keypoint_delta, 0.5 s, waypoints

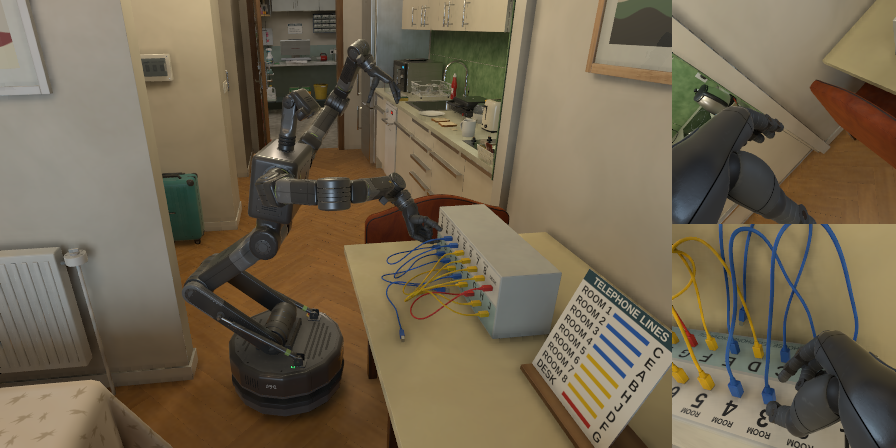R 315 626 1325, 81 12 -58, -13 99 1, 13, tips 15 27 124, 15 67 125, 6 43 74, -10 39 65, -21 39 59. L 189 292 1927, 0 100 0, -99 0 15, 96, tips 15 12 123, 21 -106 124, 4 -106 125, -13 -107 122, -28 -104 102. Base. Camera 1557, -1 40 92, 100 2 0

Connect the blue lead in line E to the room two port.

R351465456537495581536504577t500500500i500499500m500500500r500501502l500500500 L498499499 B500500500
